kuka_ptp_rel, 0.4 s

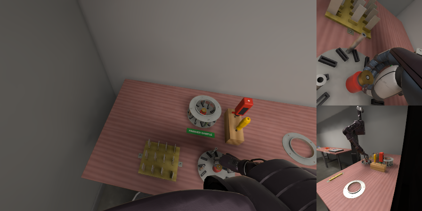R joints -43 65 -22 96 -5 6 40, 181 -336 68, 0 -1 -100, 80 59 0, 17, tips 9 33 103, 21 62 105, 6 61 104, -9 35 47, -18 35 43. Torso joints 908. Base. Head -14 56. Camera 116 -21 797, 54 -13 -83, -23 -97 0

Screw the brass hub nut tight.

PTP_REL {A1 -3.09, A2 -3.47, A3 4.93, A4 1.69, A5 1.85, A6 -3.94, A7 0.65}
GRIP(0.0)
SET_thumb({thumb_x 1.8, thumb_y 0.4, thumb_z -0.2})
